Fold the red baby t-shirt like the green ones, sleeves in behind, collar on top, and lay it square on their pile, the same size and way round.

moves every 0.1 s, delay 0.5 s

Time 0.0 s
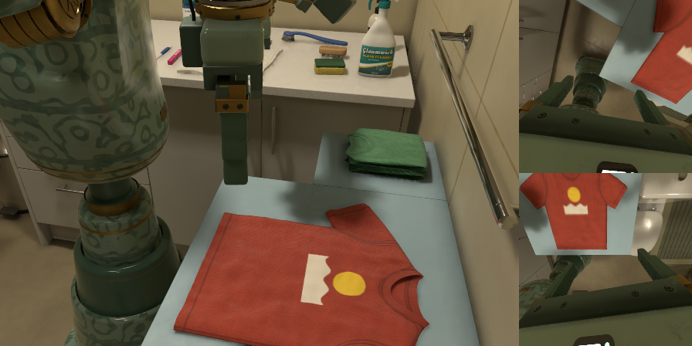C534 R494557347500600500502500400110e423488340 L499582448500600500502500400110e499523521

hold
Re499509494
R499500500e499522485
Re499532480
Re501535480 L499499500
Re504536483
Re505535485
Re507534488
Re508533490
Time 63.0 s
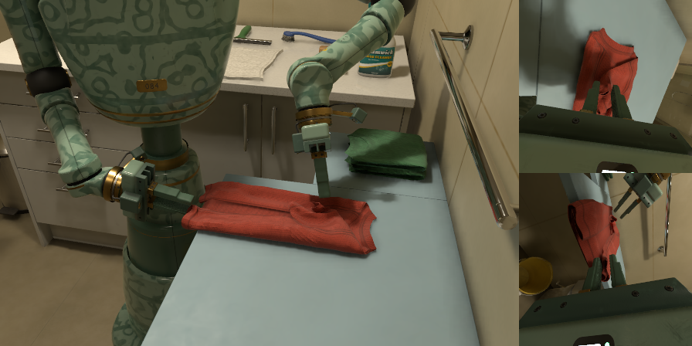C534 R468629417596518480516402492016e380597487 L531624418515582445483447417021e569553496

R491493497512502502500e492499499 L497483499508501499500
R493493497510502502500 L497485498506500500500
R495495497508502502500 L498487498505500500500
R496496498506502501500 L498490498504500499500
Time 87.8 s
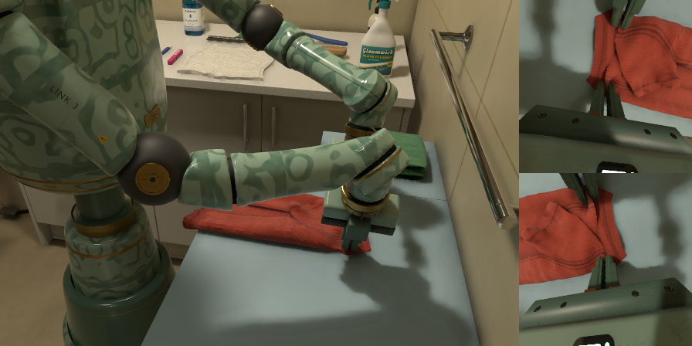C534 R538633394500596527598505481004e467575366 L543634420491596475402495519006e501565486

R497490499498500491500 L497489501499499491500
R496489500498500490500 L497488501498499490500
R495489500497500489500 L496487502498500489500
R494488501497499487500 L495487502497500487500
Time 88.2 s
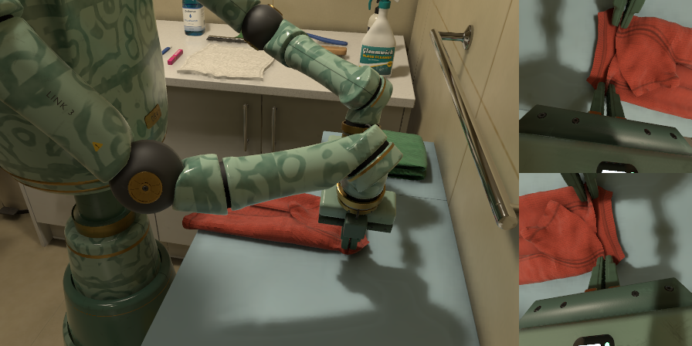C534 R538631393507596525598498481002e463579365 L543632420497597474402502519006e501566491

R494488501497499486500 L494487502497500486500
R493488501497500484500 L493488501497500485500
R493489501497500484500 L493488501497500484500
R492489502497500484500 L492489502497500484490
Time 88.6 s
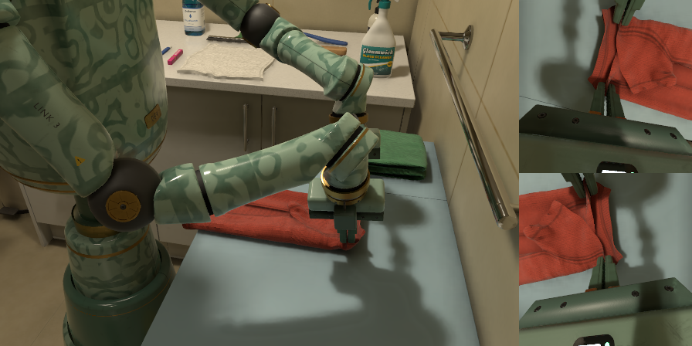C534 R537627393521595522597483481002e456584362 L542627421511595472403517518006e499568498

R492490502497500485500 L492490502497500485500
R492491502498500486500 L491491501497500486500
R492492502498499488500 L492492501498500488500
R492494501498500490500 L493494501498500490500
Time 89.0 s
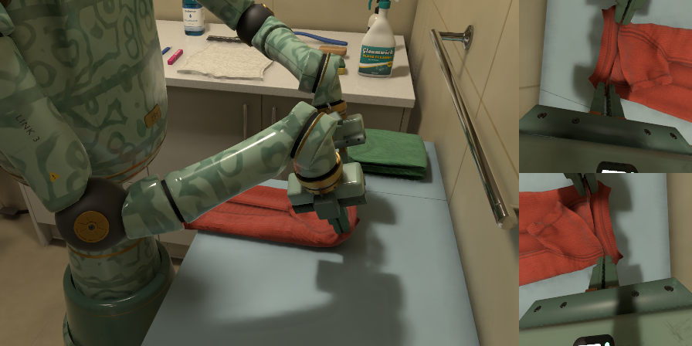C534 R534622393539590518592464482002e448588359 L540623421529590468408535517006e497569504

R494495501498500491500 L494496502498500491500
R495496501498500492500 L494496502499500492500
R495496501499500493500 L495497501499500494500
L497498500499499496500
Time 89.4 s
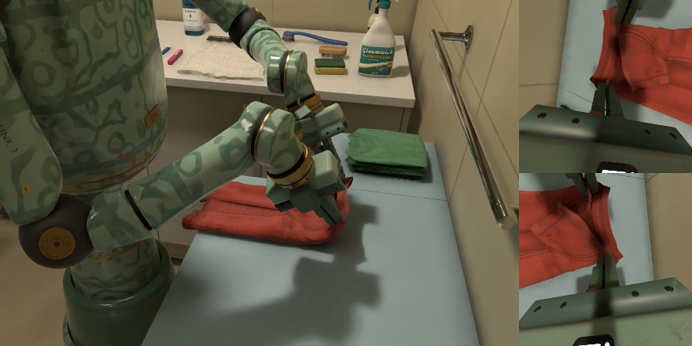C534 R531618394557581515582445484002e438591355 L536618422547581465418555516004e492573510

R499499500
hold
hold
hold
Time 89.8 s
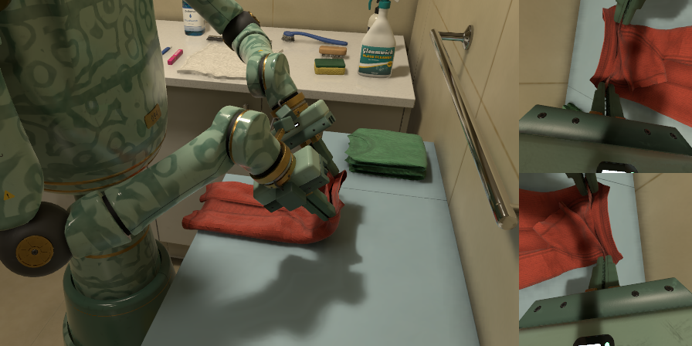C534 R528616395567573513574434486002e430593353 L534616423557573463426565515004e488576514

hold
hold
hold
hold
hold
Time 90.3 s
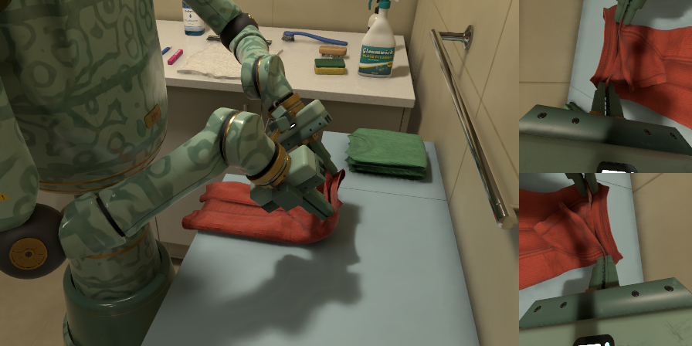C534 R528616395568572513574434486002e430593353 L533616422558572463427566514004e487576514

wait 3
B499500500
B491500500
B476500500
B460500501
B450500501
B448500501
B454500500
B466500500
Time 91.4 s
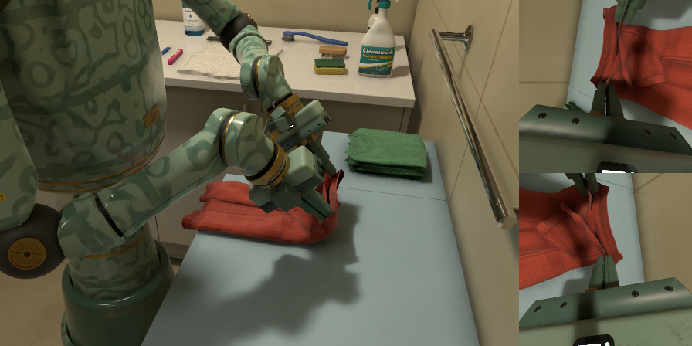C534 R527616395567573514574434486002e428593353 L532617423558573463426566514004e486576514

B483500500
hold
hold
hold
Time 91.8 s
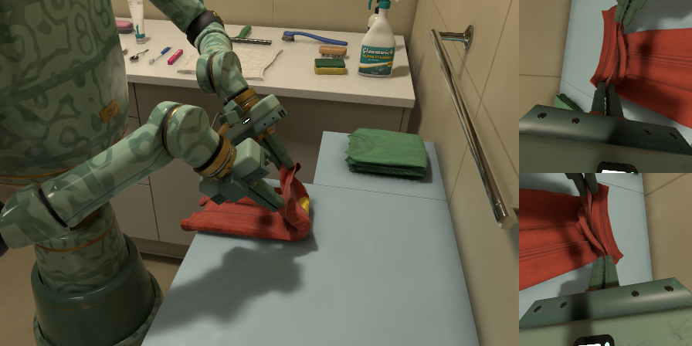C534 R505615400568572514573433486002e410593357 L511616428559572463427567513004e467576518

hold
hold
hold
hold
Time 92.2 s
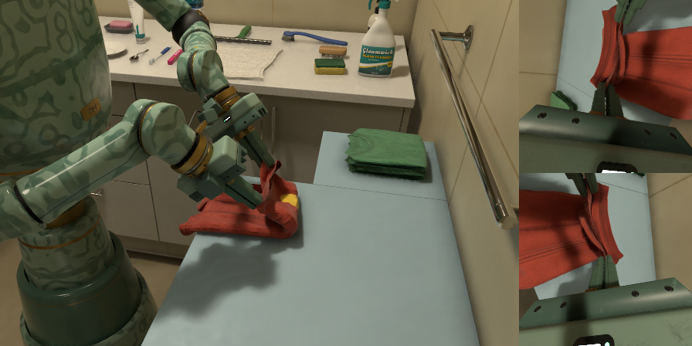C534 R500616401568572514574434486002e401593359 L505616429558572463426566513004e458576520

hold
hold
hold
hold
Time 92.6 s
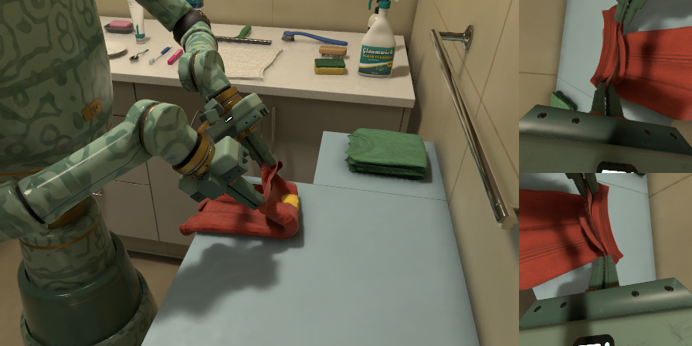C534 R500615401568572514574434486002e401593359 L505616429559572463427566513004e459576520

hold
B493500500
B478500500
B464500500
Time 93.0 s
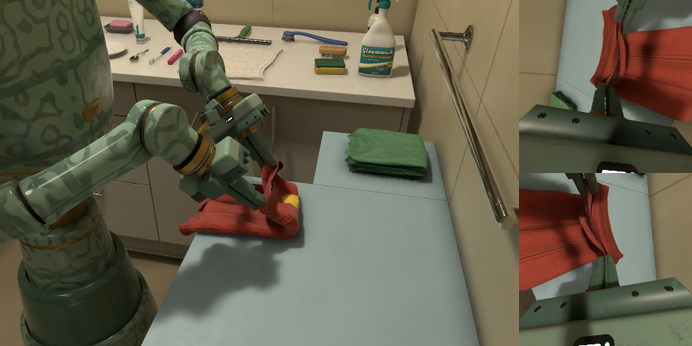C534 R500616401568572514574434486002e401593359 L505616429558572463426566513004e459576520

B457500500
B461500500
B474500500
hold
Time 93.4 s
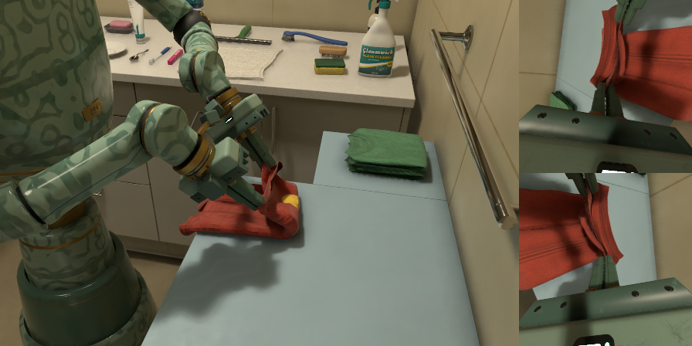C534 R499616401567573514574434486002e401593359 L504617429558573463426566514004e458576520

hold
hold
hold
hold
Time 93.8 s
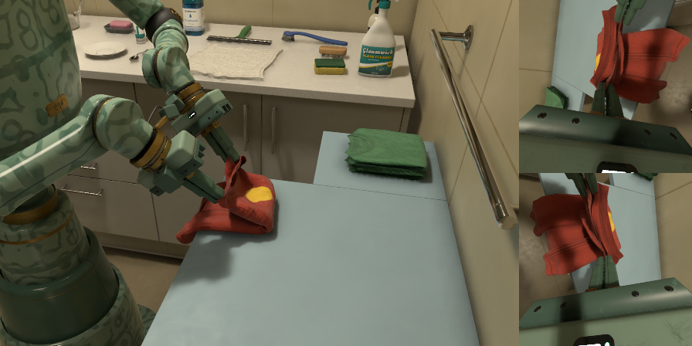C534 R480615405568572513573433486002e383593363 L485616433559572463427567513004e440576524

hold
hold
hold
hold
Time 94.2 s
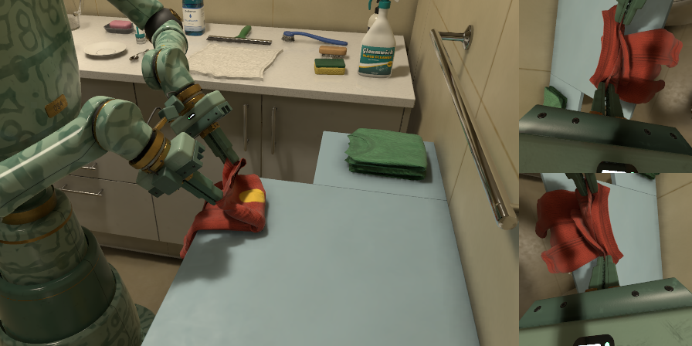C534 R482616405568572514574434486002e383593363 L487617433558572463426566514004e440576524

hold
R499500500500500498500 L499500500500500498500
R499501500499500496500 L499501500499500496500
R499502500499500494500 L499502500499500494500
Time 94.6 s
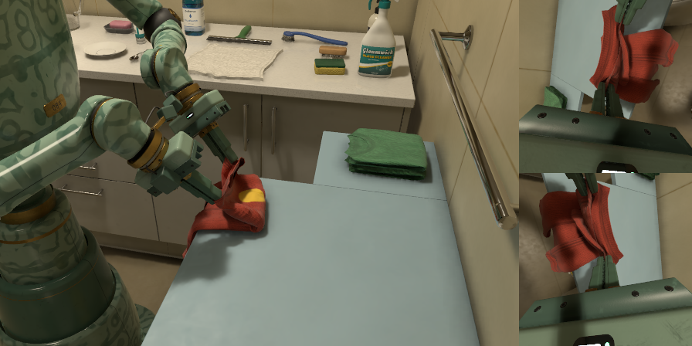C534 R481616405568572514574434486002e383593363 L487616433558572463426566513004e440576524

R498503501499500493500 L499503501499500492500
R498503501498500491500 L498504501498500491500
R498504501498500489500 L498504501498500490500
R497505501498500488500 L497504501497500489500
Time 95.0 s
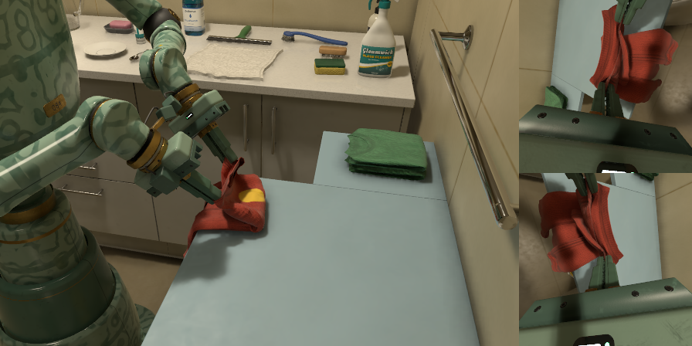C534 R481616405569571513573433486002e382593362 L486616433560571463428568514004e440576524

R497504500498500487500 L497504501497500487500
R497504501497500487500 L497505501497499487500
R496504501497500487500 L497505501498499487500
R496504501498501488500 L497504501498500488500
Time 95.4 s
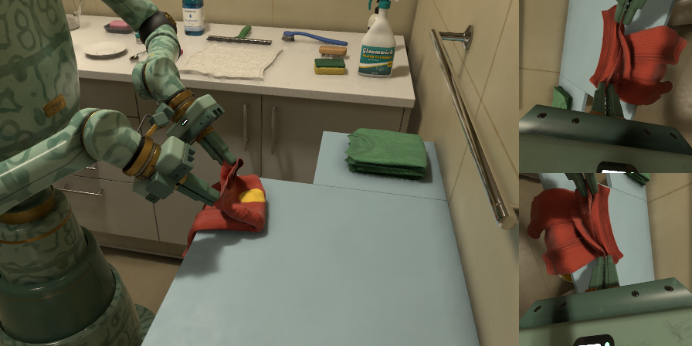C534 R480617405578562512563423488002e377594361 L486618433568562461437577512004e436579525

R497503501498500489500 L498504501498500489500
R498503501498500490500 L498503501498500490500
R498502501498500491500 L498502500498500491500
R498502500499500493500 L498502501499500493500
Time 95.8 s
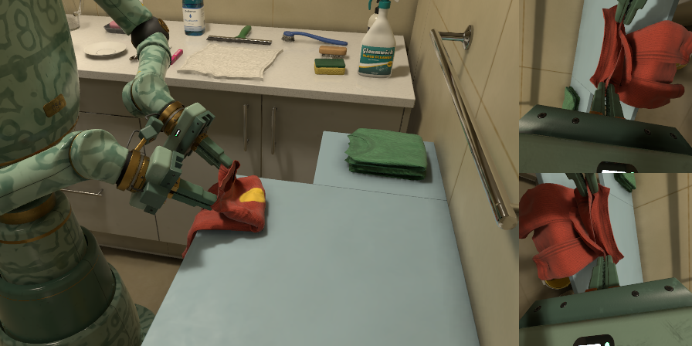C534 R479619406588547510548413491002e369595362 L484620433578547459452587509004e430583526

R498501500499500495500 L498501501499500495500
R499501500 L499501500
hold
hold
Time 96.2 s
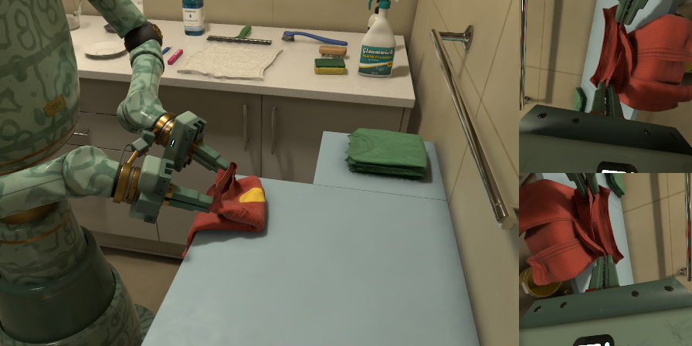C534 R478621406594534509535406494002e364596366 L483622433584534458465593506004e426585526

hold
R501496500 L501496500
R503493499501500501500 L503493500501500501500
R504491499501500502500 L505491500501500502500e509494502
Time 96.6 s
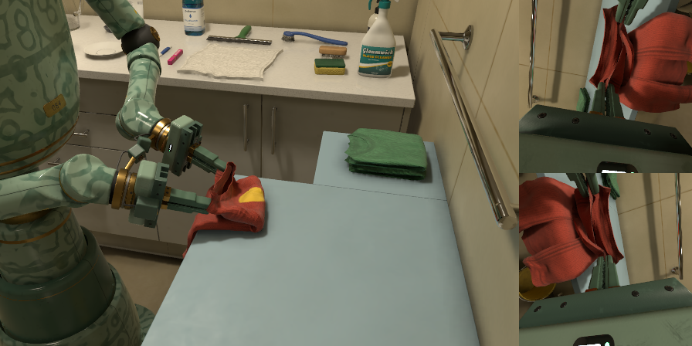C534 R478621406595530508531405494002e362596368 L483622433585530457469595506004e425586525

R505490498500500503500 L505491499500500503500e509494502
R506490498500500503500 L506490499500500503500
R506489499501500503500 L506489499501500503500
R506489499501500504500 L507488499501500503500
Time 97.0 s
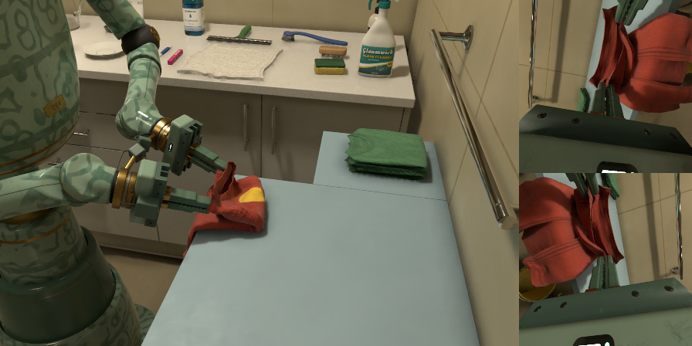C534 R478620406595530508531405494002e362596368 L483621433585530457469595506004e425586525

R508488498501500504500 L508488498501500504500
R510488497501500505500 L510487498501500504500
R512487497501500505500 L511487498501500505500
R513487498501500505500 L512488498501501505500
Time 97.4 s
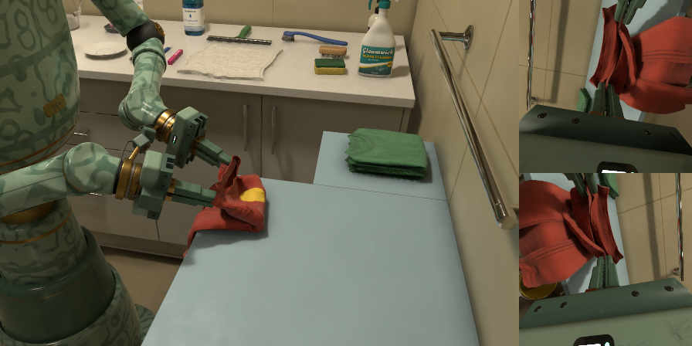C534 R481616405593535509535407493002e367595364 L486617433584535458464593507004e429583526

R514489497501501505500 L514489497501501505500
R516490497501501506500 L516489497501500506500
R518490496501500506500 L517490496501500506500
R520490496501500506500 L520491496501500506500
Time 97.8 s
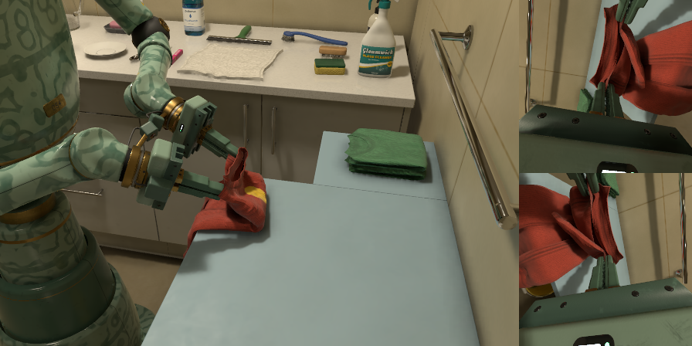C534 R485611404591541509542409492002e373594362 L490612432581541459459591508004e433581526

R521491496501500506500 L522491496501500506500
R522492496501500506500 L523492496501500506500
R523493496501500506500 L523493496501500506500
R523495495502500506500 L523495495501500506500
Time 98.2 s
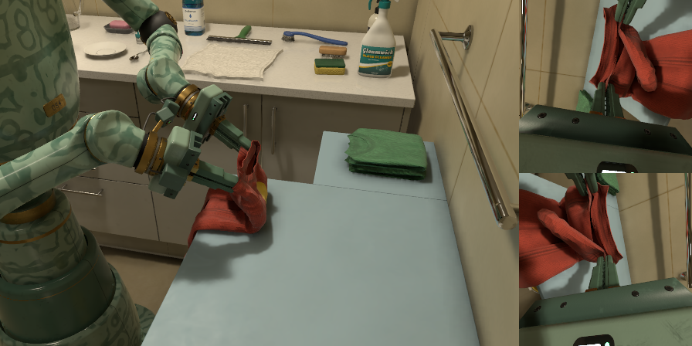C534 R490607403588547509548413490002e380593361 L496608431578547459452587509004e437578525

R522498495501500506500 L522497495501500506500
R521499495501500505500 L521499496501500505500
R520500496501500504500 L519500496501500504500
R518500496501500504500 L518500496501500504500e512488491
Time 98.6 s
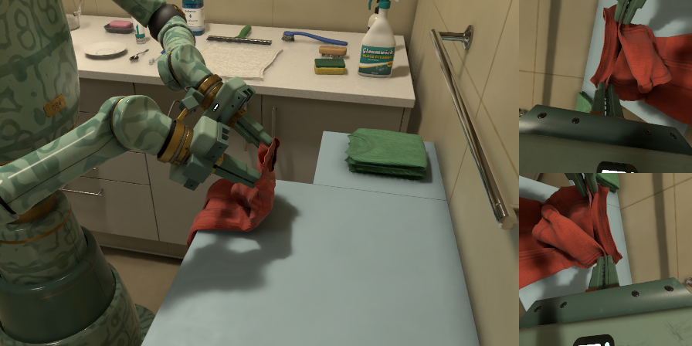C534 R501604401583555510556418489002e394589362 L506605429573555460444582511004e445572520

R517500497501500504500 L517500497501500504500
R515500497501500503500 L516500497501500503500
R514501497500500503500 L514501497501500503500
R512501497500500502500 L512501498500500503500
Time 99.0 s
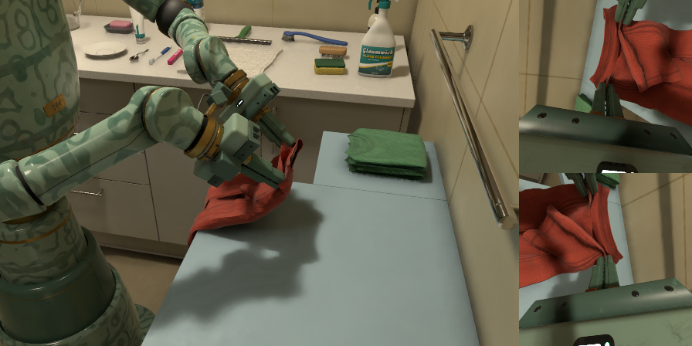C534 R509603400579561511562422488002e401586362 L515604427569560460438578512004e450569517

R511501498501500502500 L511501498500500502500
R510501498501500502500 L510501498501500502500
R510501498500500502500 L509501498501500502500
R508502498500500502500 L508501499
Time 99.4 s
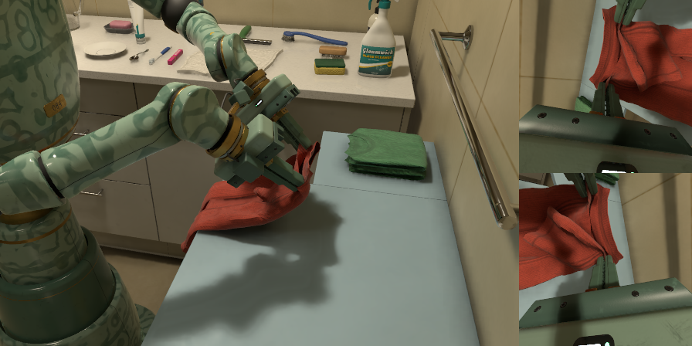C534 R517604398575565512566426487002e410581363 L523605426566565462434574513004e455564512

R507501499 L507502499500500501500
R504500500500500501500 L505500499500500501500
hold
hold
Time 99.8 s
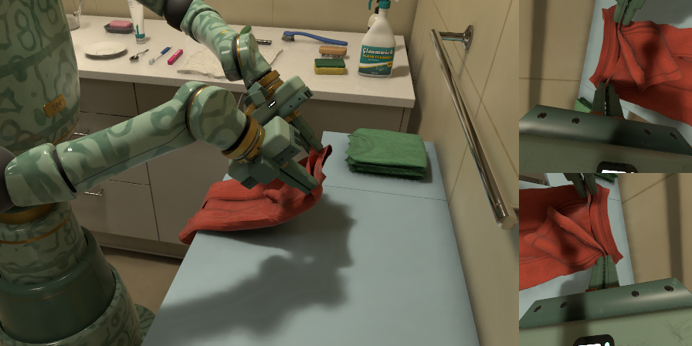C534 R521604397573567513568428486002e414579364 L527605425564567462432572513004e456562509

hold
L499500501
hold
hold
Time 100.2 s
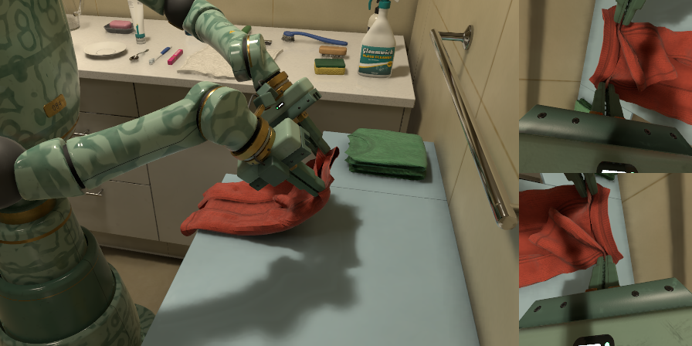C534 R524605397572568513569429487002e417576365 L530606425563568462431571513004e457561507

hold
hold
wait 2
R502498499 L501498500
R504495499 L503496499
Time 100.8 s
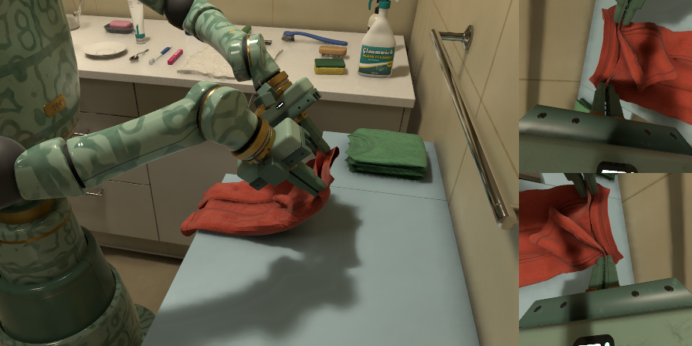C534 R524605397572568512569429487002e417576365 L529606425563568462431571513004e457561507

R504494500 L504495499
R504494500 L504495500
R503493499 L503494500
R503492499 L503494499
R502493499 L502494499
R502493500 L502493500
R501493500 L501493500
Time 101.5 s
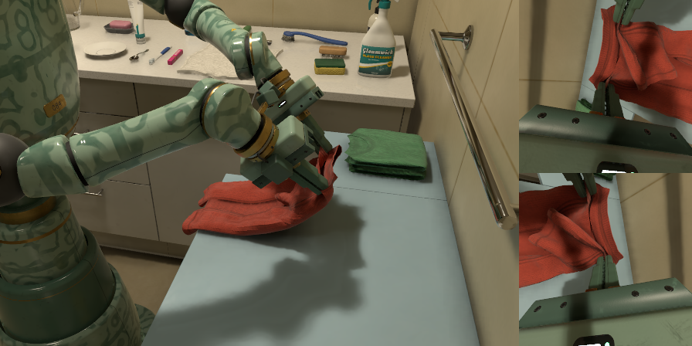C534 R525604397572568512569429487002e418575366 L531605424563568462431571513004e458560506

R501492500 L500494500
R500492500 L499494500
R499493500500500499500 L499494501
R494494501500500498500 L495494502500500499500
